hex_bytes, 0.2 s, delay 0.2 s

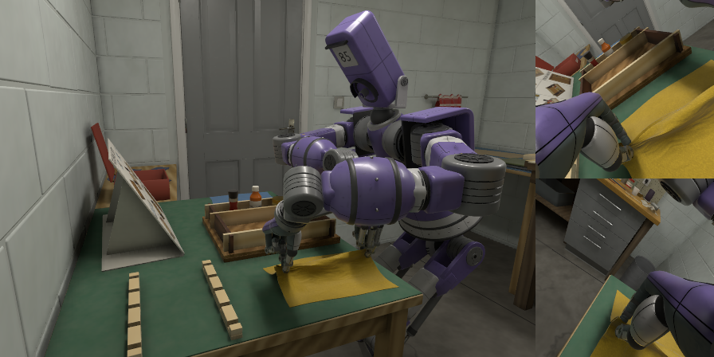R 233 349 720, 0 100 0, 35 0 -94, 0, tips 15 39 123, 17 52 124, 6 45 63, -10 43 56. L 39 349 650, 0 100 1, 35 1 -94, 0, tips 14 -39 123, 17 -54 124, 6 -45 62, -10 -43 56. Base. Camera 395, 0 23 97, 100 -1 0

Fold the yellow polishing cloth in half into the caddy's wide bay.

7C372A6E6800800800FFF8008008008047E87F98008008008008008007BE72A6FA800800800FFF800800800800800800800800800800800800800800800
